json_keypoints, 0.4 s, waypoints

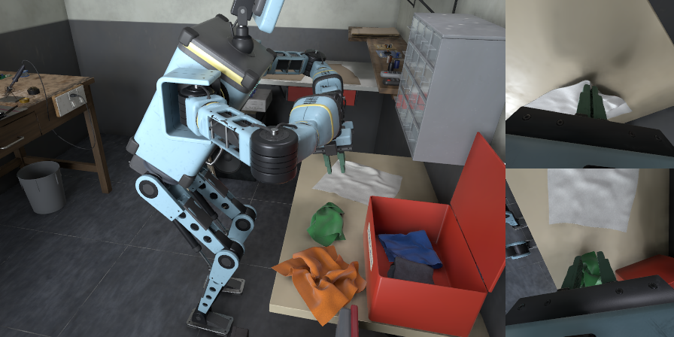R 459 -153 135, 24 13 -96, 97 -3 23, 28. L 480 130 38, 27 -28 -92, 90 41 13, 2. Base. Camera 430 -1146 672, -19 85 -49, 97 22 0
{"right": {"points": [430.7, -169.2, 250.4, 435.6, -152.2, 129.4, 482.2, -153.8, 140.5]}, "left": {"points": [447.8, 163.8, 148.9, 489.6, 134.4, 39.8, 469.8, 125.3, 36.9]}, "base": [0.0, 0.0, 0.000]}

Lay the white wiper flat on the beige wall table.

{"right": {"points": [437.5, -147.9, 247.6, 442.5, -130.8, 126.5, 489.1, -132.3, 137.7]}, "left": {"points": [436.0, 202.6, 146.8, 475.0, 171.3, 37.3, 456.3, 165.1, 34.2]}, "base": [-0.3, -0.1, 0.000]}
